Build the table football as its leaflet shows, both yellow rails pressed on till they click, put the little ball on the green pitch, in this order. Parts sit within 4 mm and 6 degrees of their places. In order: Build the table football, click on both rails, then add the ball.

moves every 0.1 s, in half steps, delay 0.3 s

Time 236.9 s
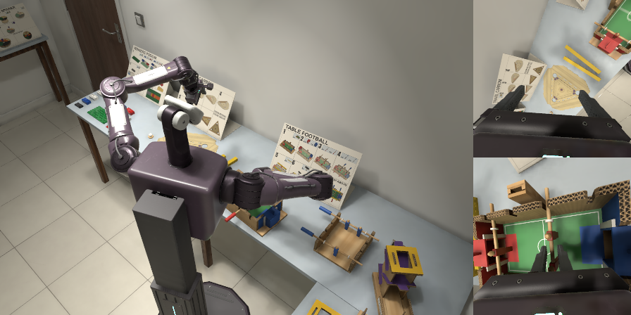C543 R510849547502592539567528431020e569754482 L451758621516591539474542413110e377697555

R500466484e509482495
R506442473502504499500e514472488
R517430464500512497510
R548444464497524497500
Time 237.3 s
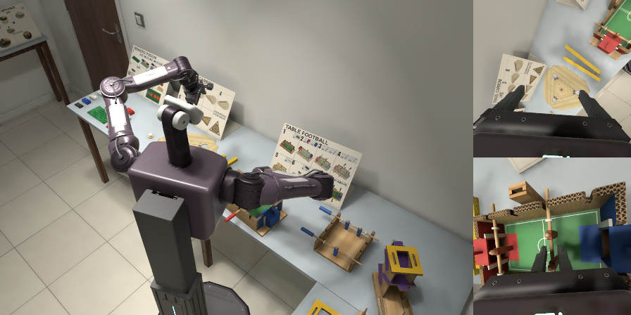C543 R510847546502592539567528431020e569753481 L451758622516591539474542413110e377697555

R579468469496532495500
R597484471496536495500
R601492473496536498500
R602494474496534501500
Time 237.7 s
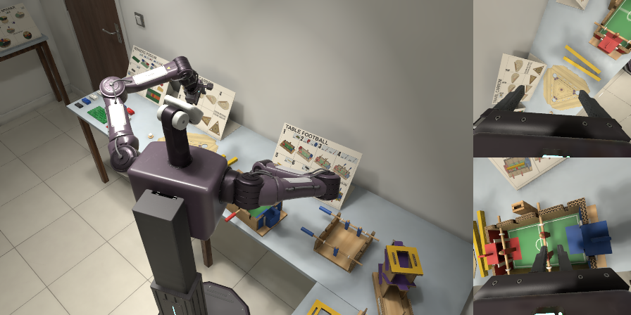C543 R518834539509592538558526423020e573747476 L450758621516591539474542413110e377696555

R602494474498534501500
R601494473501534502500
R601494473501534502500
R602494474501534502500
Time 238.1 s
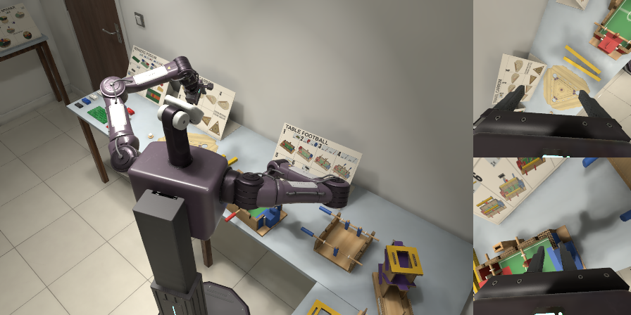C543 R540833534519593531535524409030e577742463 L451758621516591539474542413110e377696555

R600494474500534500500
R600492474500534497500
R598492476500534497500
R594494474497534497500
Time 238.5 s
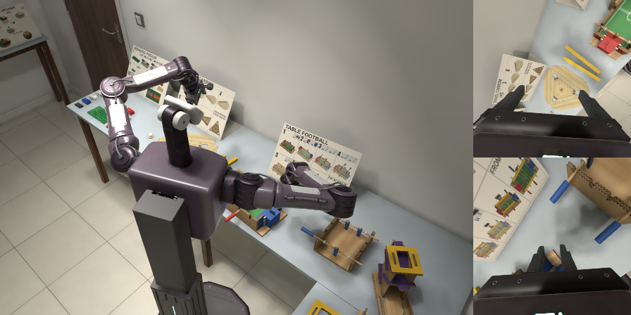C543 R563832528525593527510525404030e578737449 L451758621516591540474542413110e377696555

R590494472492536497500e504496510
R583492473488534495500e504496529
R575492477486532496500e503500537
R570494476483532496500e503508543
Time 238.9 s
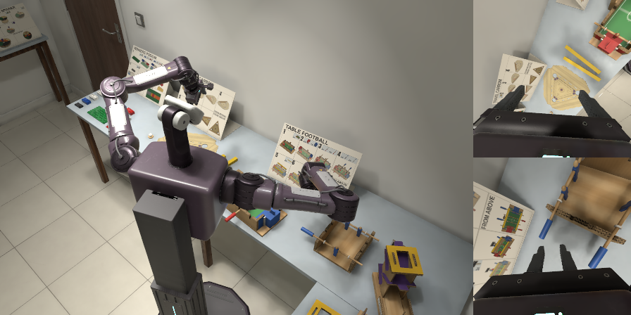C543 R585831522532593517485523404030e578735443 L451758621516591540474542413110e377696555

R568494475483532496500
R567496476482530497500
R566498475483530499500
R556510475484530500500
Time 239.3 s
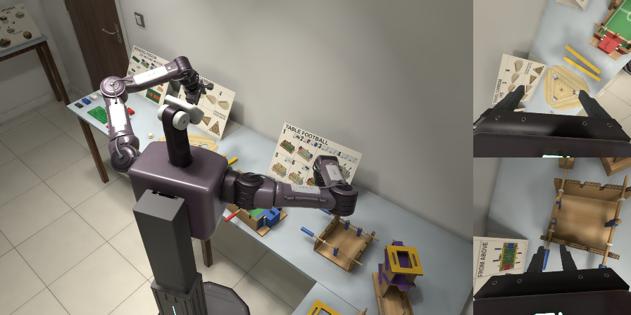C543 R602830517537593498461513409030e579735449 L451758621516591540474542413110e377696555

R546522476487526501500
R528524481492518499500
R515520487496510498500
R505510493
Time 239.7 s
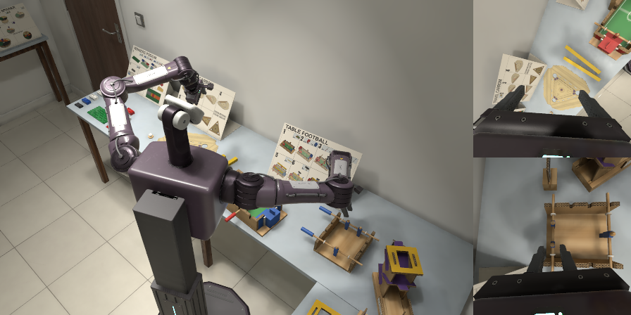C543 R616832512533592478441502419030e578737460 L451758621516591540474542413110e377696555

hold
hold
hold
R499510496
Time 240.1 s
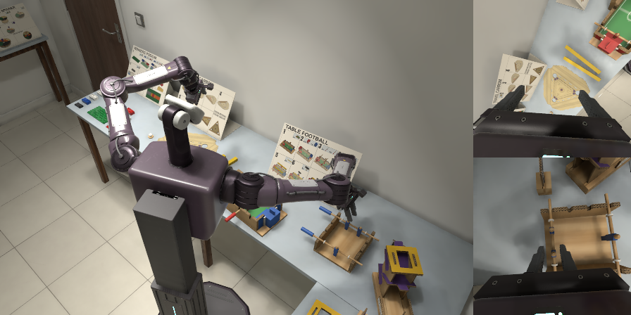C543 R620836509532591473436500423030e577740465 L451758621516591540474542413110e376696555

R502526493
R506540489503500500500
R511546485
R509538486
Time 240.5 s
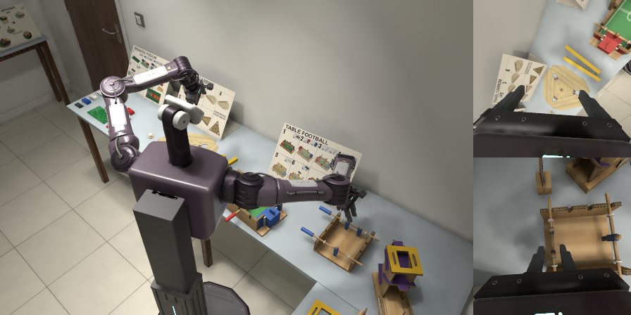C543 R620837509532591473436500423030e577740465 L451758621516591540474542413110e376696555

R506528489500500500500
R505520490
R503514495
R500506497
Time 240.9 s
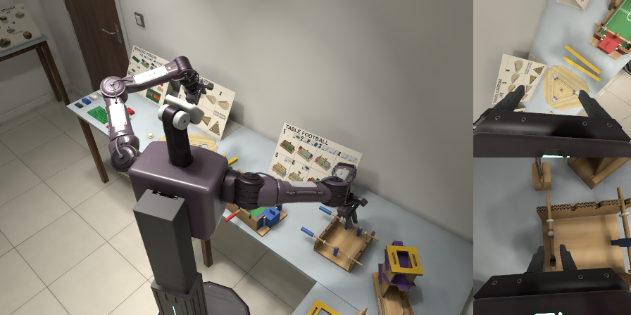C543 R623847507532591474436500423030e576744466 L451758621516591540474542413110e376696555

hold
hold
R497498497500500500470
hold
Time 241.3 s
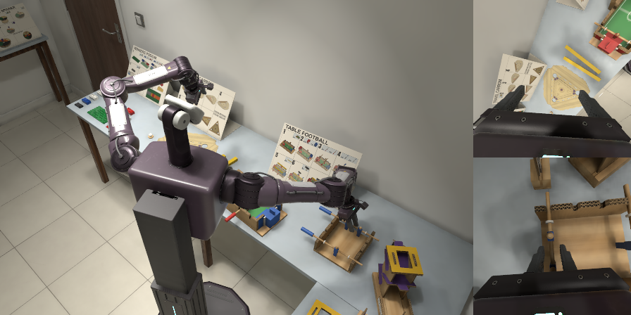C543 R624850506531591474436500423030e576746467 L451758621516591540474542413110e376696555

hold
R497496500
hold
hold
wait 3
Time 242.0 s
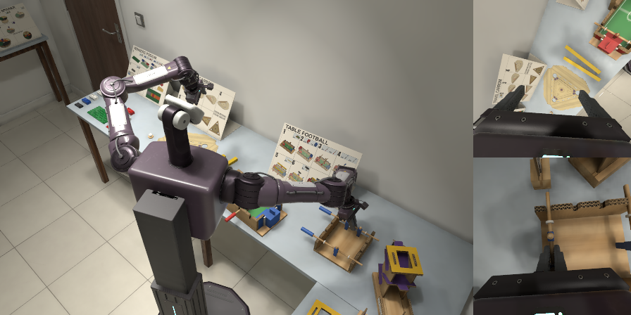C543 R624850506531591474436500423007e576746467 L451758621516591539474542413110e376696555

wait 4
R496496498
hold
hold
R496484498
R497470497
R497460497
R496452498500502500500
R484436503500512500500
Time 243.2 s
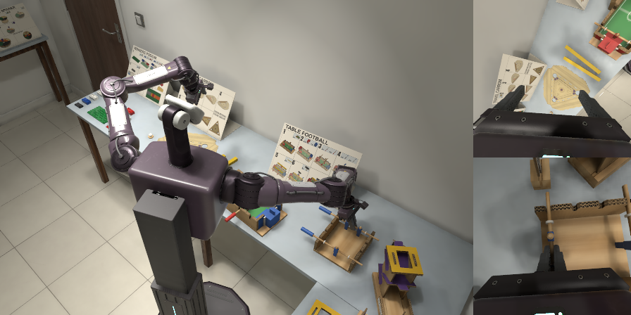C543 R624849506531591474436500423006e576745466 L451758621516591539474542413110e376696555

R473426508500522500500e503472513
R455438515500526500500e501472531
R439456521500526500500e497464542
R426472527500528500500e493456559
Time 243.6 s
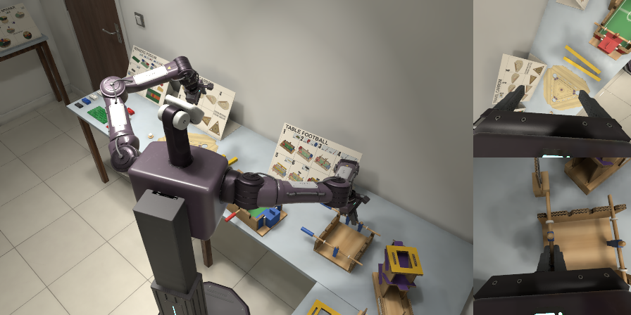C543 R623838506531591473433500426006e577741463 L451758621516591540474542413110e376696555

R414484532500530500500e485458568 Le505504503
R404492533497532500500e480468571
R400496534498534501500e477476571 Le505502503
R398498536500534500500e474482565
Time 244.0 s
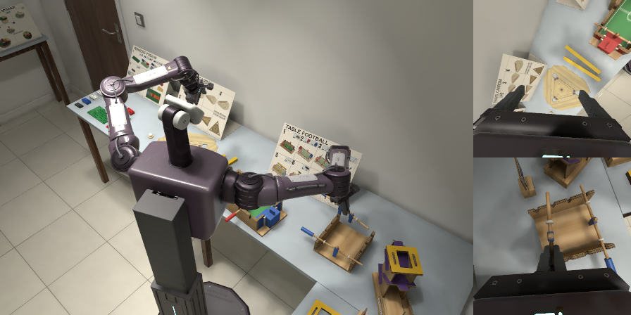C543 R610828511525591468419501441006e577732470 L451758621516591540474542413110e376696555

R400498537500534500500e472490562
R400498537501534502500e464484566
R400498537501534502500e460480567
R398498538500534500500e462490560
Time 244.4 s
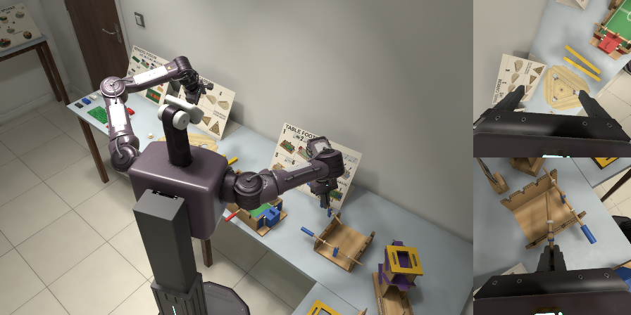C543 R589827519516591462407501463006e573726483 L451758621516591539474542413110e376697555

R398500538500534500500e464498550
R401498539501534502500e466504543
R401496539501534502500e463502546 Le507496502
R401498539501534502500e463504543
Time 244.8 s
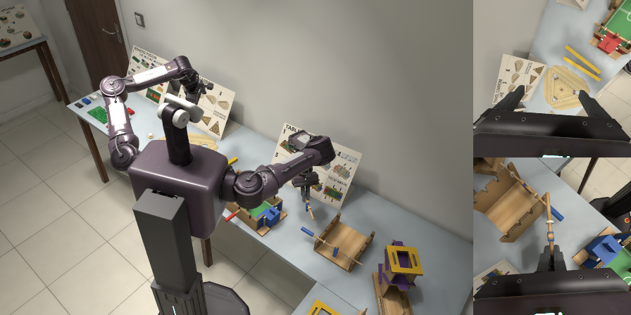C543 R567827528506591459401501488006e566722496 L451758621516591540474542413110e376696556

R400500537500534500500e463516540
R400500537500534500500e463512537
R402498540501534502500e464506534
R402498540501534502500e465518530
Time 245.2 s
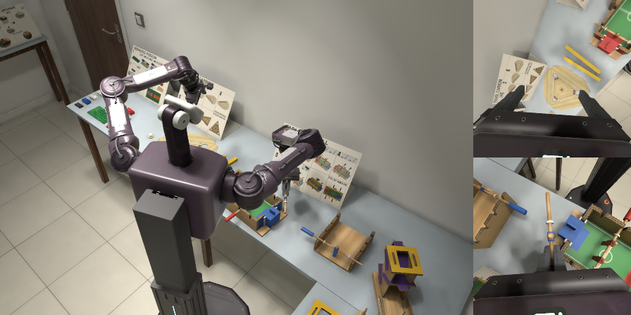C543 R545827537495591459401501514006e559722504 L451757621516590540474542413110e376696555

R401498539501534502500e467522529
R404502539500534500500
R404508539500532500500
R411520535501532502500
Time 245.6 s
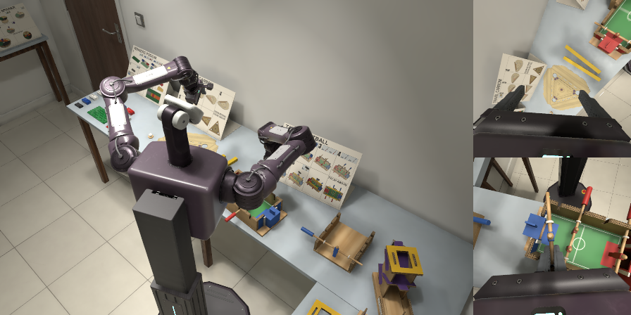C543 R523827547484591462408501539006e552725511 L450758622516591539474542413110e376696555

R434542528501530502500
R461554516501526502500
R481546506503516500500
R496528498502508499500
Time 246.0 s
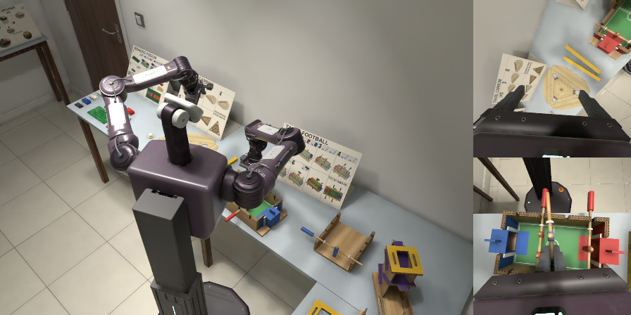C543 R502830556475591467421501561006e544731517 L450758622516591539474542413110e376696555

hold
R500500497
R500498497
hold
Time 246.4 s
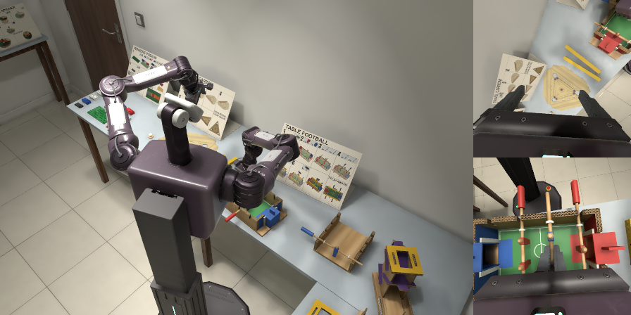C543 R496840559471591470430501571006e541739518 L450758622516591539474542413110e376696555

hold
hold
R503500495
R506500495
hold
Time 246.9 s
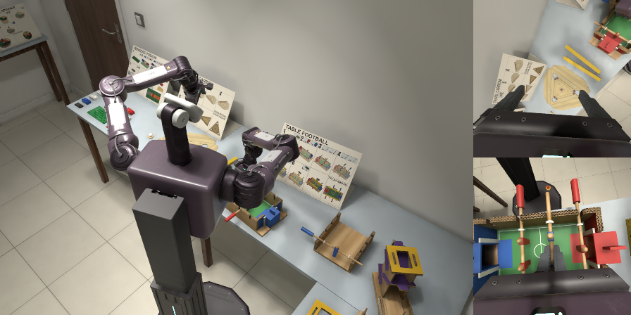C543 R496840559471591471430501571006e541739518 L450758622516591539474542413110e376696555

R500498497
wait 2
R500504497501500502500
R499512498
R499514498503500500500
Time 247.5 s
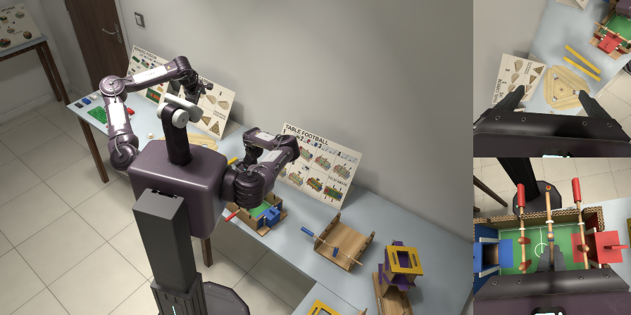C543 R497840558471591471430501571006e541739517 L450758622516591539474542413110e376696555

R499512498
R502508499
R500508497
R500508497
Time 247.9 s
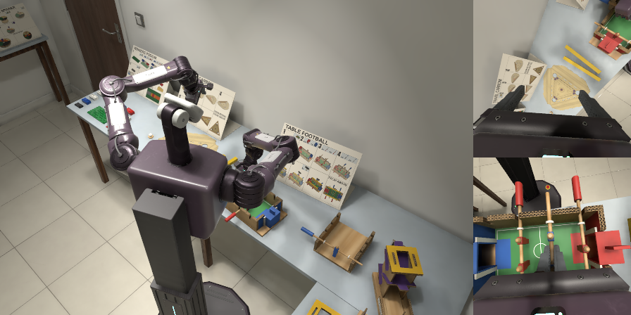C543 R497842559470591471430500571006e541741517 L450758622516591539474542413110e376696555

R502508496
R502514496
R500520497
R500520497
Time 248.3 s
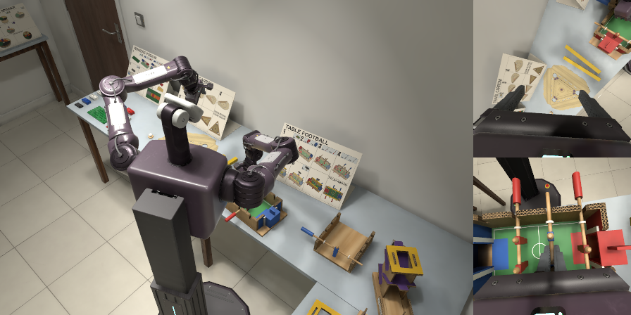C543 R497845559470591472430499571006e540742518 L450758621516591539474542413110e376696555

R500512497e487520501
R500506497
hold
hold
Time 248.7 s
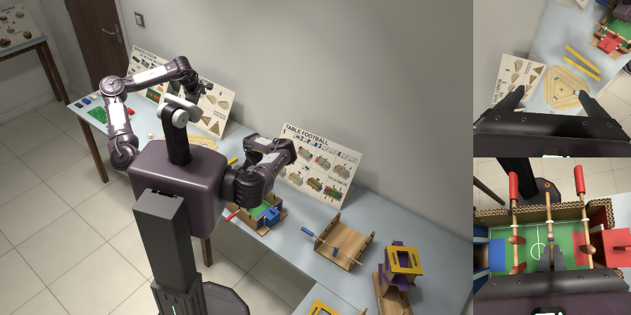C543 R497849559470591472430500571006e538745518 L450758622516591539474542413110e376696555

R500498497500500500514
hold
hold
hold
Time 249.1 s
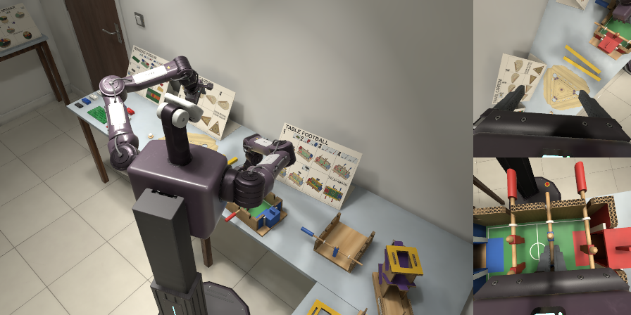C543 R497850559470591472430499571006e538746517 L450758621516591539474542413110e376696555

hold
hold
R506484500
R512466505500498500500
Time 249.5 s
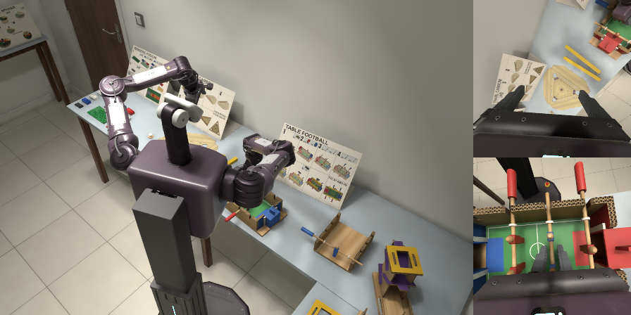C543 R497850559470591472430500571020e538746518 L450758622516591539474542413110e376696555

R523444509502494499500
R534430505503488497510
R545444485508480493500
R555470463515476490500
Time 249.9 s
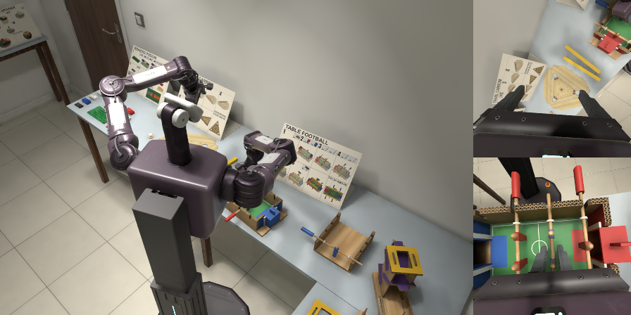C543 R499845560471591471429500570020e539744518 L450758622516591539474542413110e376696555

R556488454519474486500
R551494455522476486500e554470461
R547496459524478487500e551476458
R542496463525478486500e547482454
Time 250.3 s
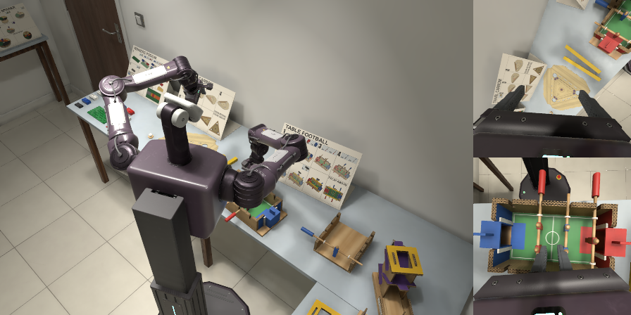C543 R509835556481595476419499559027e548736513 L450758622516591539474542413110e376696555

R541498465524478485500e540482455
R542496463522478486500
R542494460522476486500
R542496460522474486500
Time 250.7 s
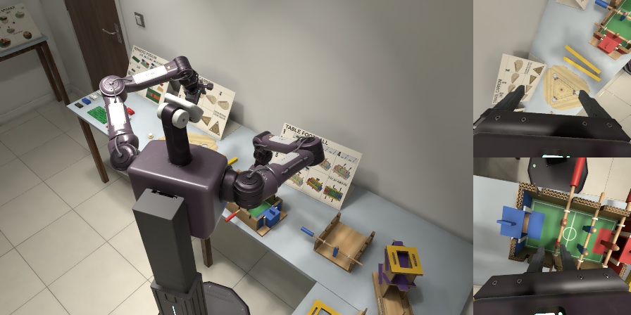C543 R519834548495600492410499543030e561730502 L451758621516591539474542413110e376696555

R547496456517474486500
R549494452512472484500
R550494448508470485500
R555494441500468484500e526506430
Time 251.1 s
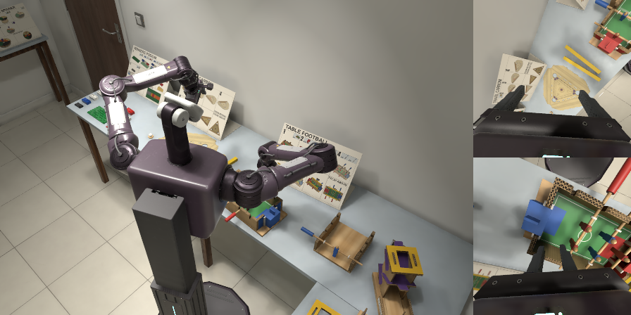C543 R529833539506599508403503525030e570727490 L451758621516591539474542413110e376695556

R557494440494468484500
R555494439493468485500
R558494439493468485500e516512417
R560494437493470485500e510510414
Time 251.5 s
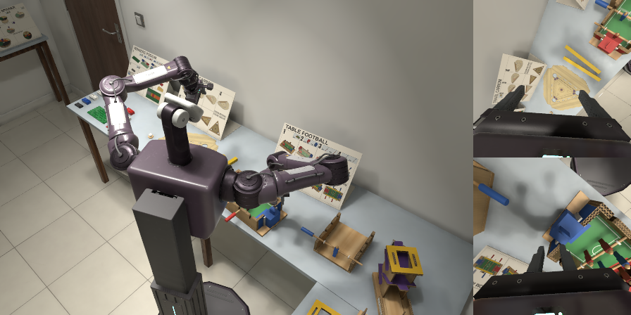C543 R541832527514598514401514502030e576726474 L451758621516591539474542413110e376695556

R558494433487470485500e502506426
R557492437483472486500e498506440
R555494436478476487500
R557494437477476488500
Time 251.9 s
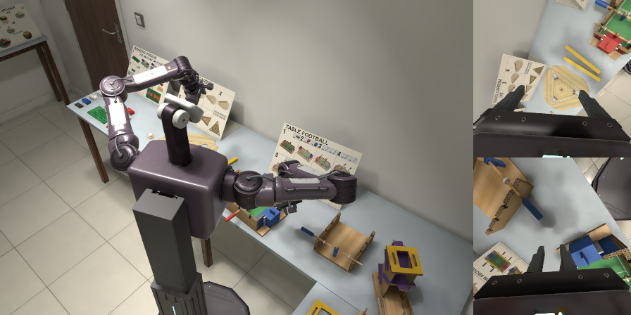C543 R554831514522597513406524477030e579728455 L451758621516591539474542413110e376696556

R558494436475476490500
R558492433477476488500
R561492431481472490500
R563496429485470492500
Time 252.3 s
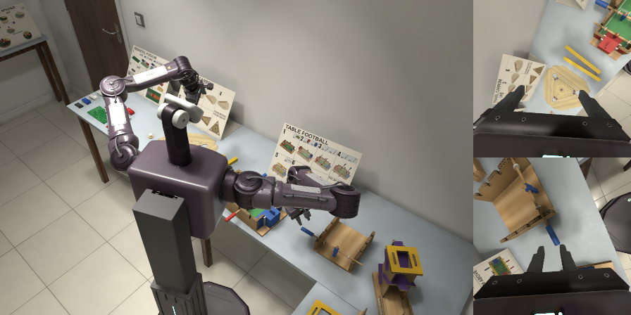C543 R569830498530596500416526452030e578729439 L451758621516591539474542413110e377696556

R559510440492470494500
R551524458499472496500
R534528478502480496500e480502462
R518522493500488497500e494506490
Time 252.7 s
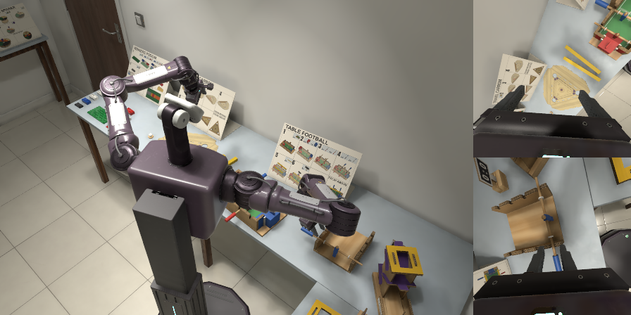C543 R581830485535594496428524435030e574730426 L451758621516591539474542413110e376696556

R506510500e501504502
Re504500502
hold
hold
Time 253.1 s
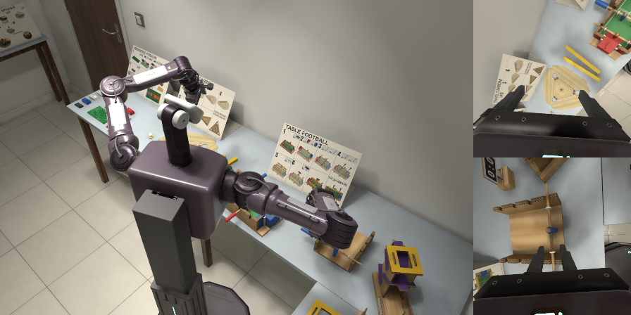C543 R588835481537593500438525426030e569730416 L451758621516591540474542413110e377696556

hold
hold
R496500501
R494500502
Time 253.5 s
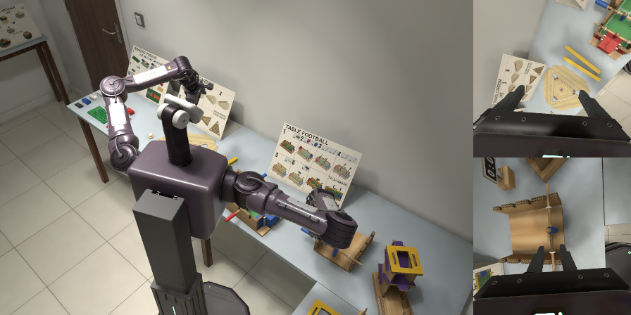C543 R588835481537593501438526426030e569730416 L451758621516591540474542413110e377696556

hold
hold
hold
R503510497502500499500
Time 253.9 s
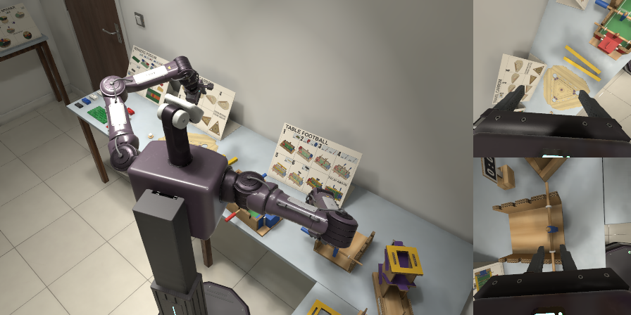C543 R587835481537593501438525426030e569730416 L451758621516591539474542413110e377696556

R508524501e513494524
R515538502503500500500e519490534
R518546503e521492543
R514544501e517502538
R510532499
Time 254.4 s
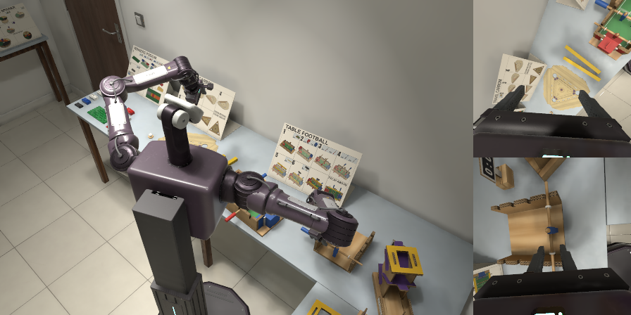C543 R588838481538593501438526426030e570730418 L451757621516591540474542413110e377696556

R507520499
R503514497
R502508499
hold
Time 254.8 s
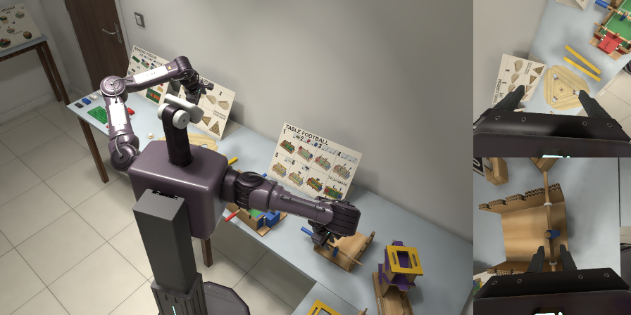C543 R592848482537593502438527426030e574729425 L451758621516591539474542413110e377696556

hold
R499498498500500500470
hold
hold
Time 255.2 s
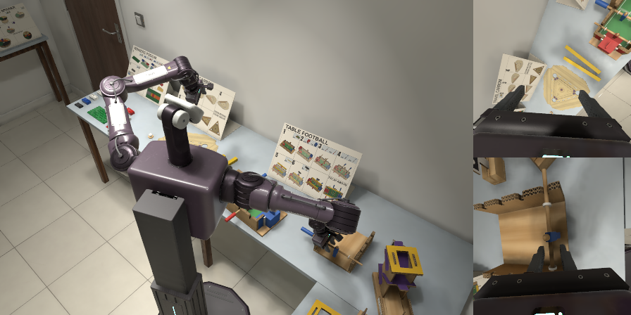C543 R593850481537593502438527426030e574730427 L451758621516591540474542413110e377696556

R497496500
hold
hold
hold
hold
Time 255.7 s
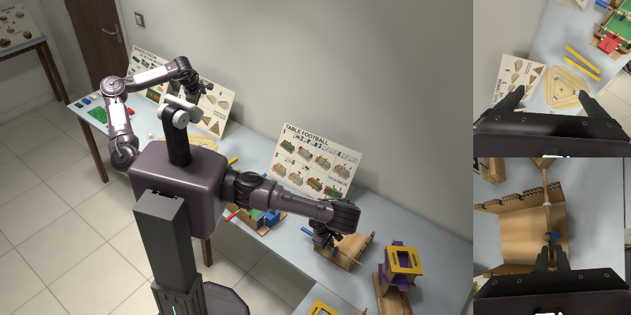C543 R593850482537593502438527426009e574730427 L451758621516591539474542413110e377696556

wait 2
R499486498
R499472498
R499460498
R496452498500502500500
R496440498500512500500
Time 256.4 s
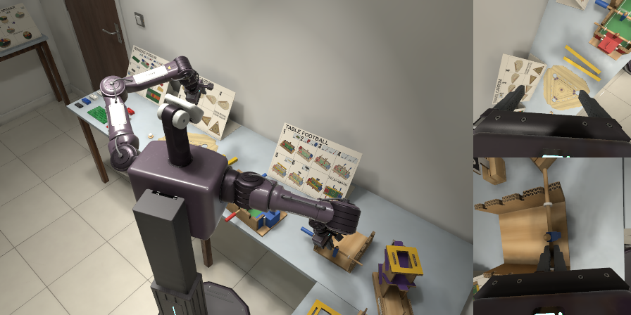C543 R593849482537593502438526426007e574729426 L451758621516591539474542413110e377696556

R496428501502524499500
R485422510503532500500
R473422521506536500500
R458438537510536502500
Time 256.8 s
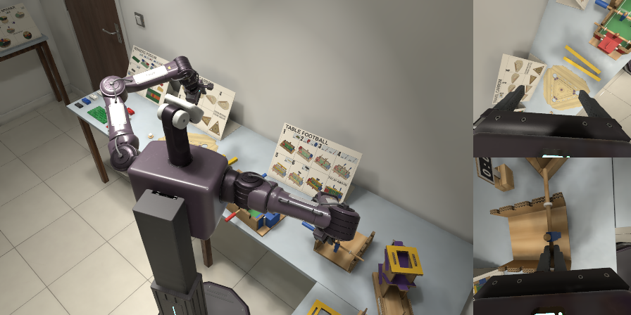C543 R593837481537593500433527431007e571728419 L451758621516591540474542413110e377696556

R444458551514534504500
R436478558515532505500
R433490561518530505500
R433498561519530507500
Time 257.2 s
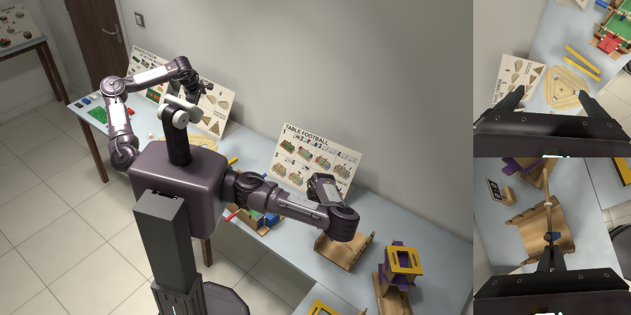C543 R588823486536593497419529449007e572728421 L451758621516591539474542413110e377696556

R435500559518532508500
R434498558515532508500e514502583
R435498556511532509500e509500590
R435498556509534511500e504498592
